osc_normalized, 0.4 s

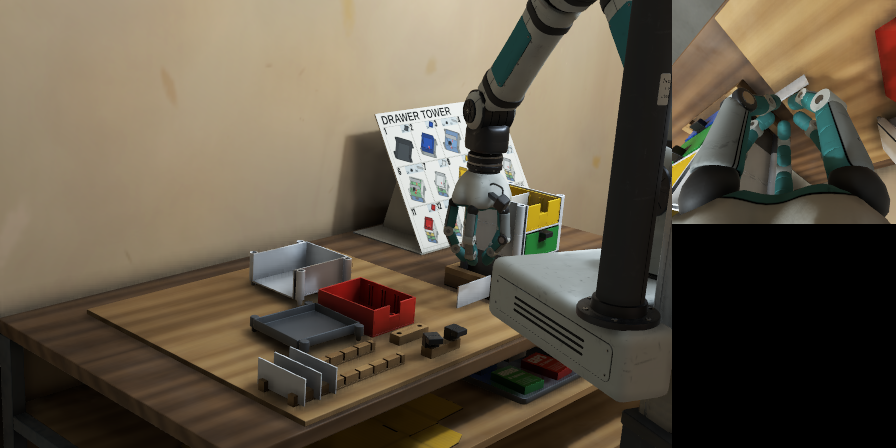R 576 -8 900, -1 0 -100, 91 42 -1, 25, tips 0 -20 147, 20 -6 146, 12 17 147, -12 16 146, -19 -6 147. Base. Camera -932 890 1447, 89 -37 -28, -37 -93 5

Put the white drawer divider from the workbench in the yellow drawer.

[0.010, -0.020, -0.078, 0.000, 0.000, 0.000, 0.68, 0.000, 0.000, 0.000, 0.000, 0.000, 0.000, 0.000, 0.000, 0.000, 0.000, 0.000, 0.000, 0.000, 0.000, 0.000, 0.000, 0.000, 0.000]
